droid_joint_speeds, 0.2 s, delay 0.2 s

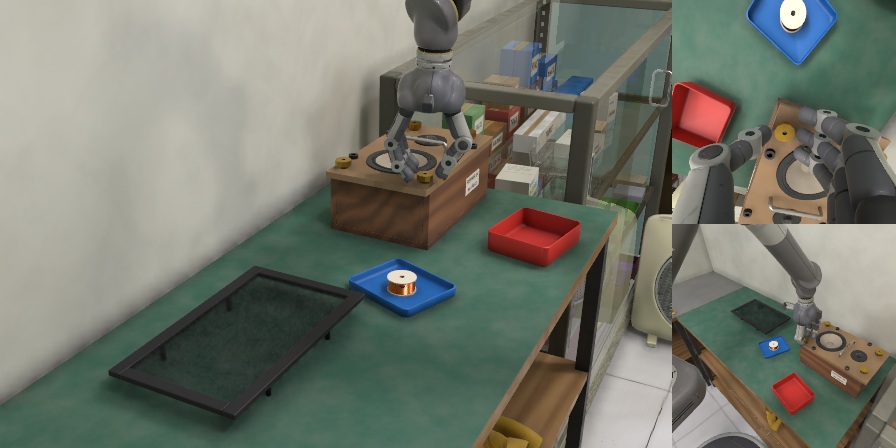R joints 22 37 1 105 -11 43 -34, 572 -195 155, 3 0 -100, 100 2 3, 33, tips 0 -29 176, 30 27 178, 0 27 178, -30 26 178. Torso joints 843. Base. Camera 378 1218 683, 22 -88 -41, -97 -24 -1

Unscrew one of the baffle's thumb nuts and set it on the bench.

[-0.49, 0.05, -0.57, -0.01, 0.45, 0.07, 1.73, 0.78, 0.000, 0.000, 0.000, 0.000, 0.000, 0.000, 0.000, 0.000, 0.000, 0.000, 0.000, 0.000, 0.000, 0.000, 0.000, 0.00]
